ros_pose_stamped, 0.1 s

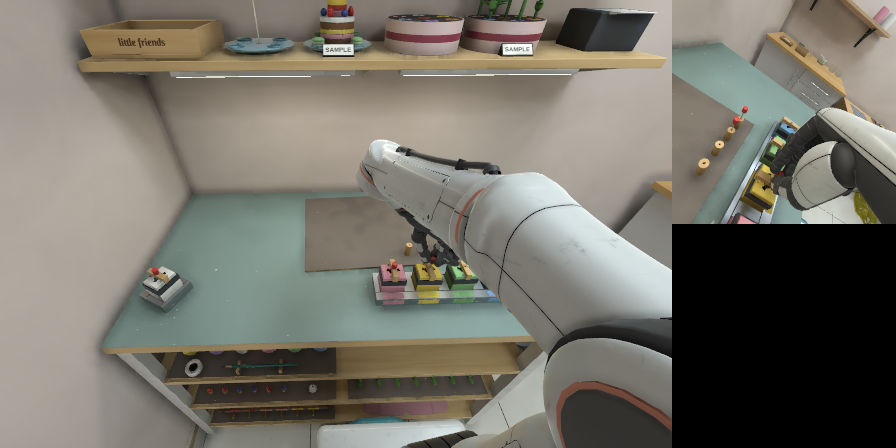R 464 -89 129, 3 -5 -100, 0 -100 5, 2, tips 22 53 176, 34 75 178, 9 78 178, -15 61 80, -31 60 73. Base. Camera 25 154 621, 75 -3 -66, -3 -100 0
pose: {position: {x: 0.4639, y: -0.0891, z: 0.1285}, orientation: {x: 1.000, y: -0.001, z: 0.014, w: 0.024}}
gripper: {position: 0.0016}
thumb: {thumb_x: 0.0216, thumb_y: 0.0533, thumb_z: 0.1763}
index: {index_x: 0.0335, index_y: 0.0748, index_z: 0.1778}
middle: {middle_x: 0.0090, middle_y: 0.0776, middle_z: 0.1778}
ring: {ring_x: -0.0148, ring_y: 0.0606, ring_z: 0.0801}
little: {little_x: -0.0311, little_y: 0.0596, little_z: 0.0728}
base: {forward: 0.0000, left: 0.0000, turn_left: 0.000}

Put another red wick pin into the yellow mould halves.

pose: {position: {x: 0.4634, y: -0.0887, z: 0.1231}, orientation: {x: 1.000, y: -0.001, z: 0.014, w: 0.023}}
gripper: {position: 0.0000}
thumb: {thumb_x: 0.0224, thumb_y: 0.0600, thumb_z: 0.1744}
index: {index_x: 0.0332, index_y: 0.0728, index_z: 0.1768}
middle: {middle_x: 0.0082, middle_y: 0.0743, middle_z: 0.1761}
ring: {ring_x: -0.0151, ring_y: 0.0608, ring_z: 0.0799}
little: {little_x: -0.0309, little_y: 0.0589, little_z: 0.0731}
base: {forward: 0.0001, left: 0.0000, turn_left: 0.000}
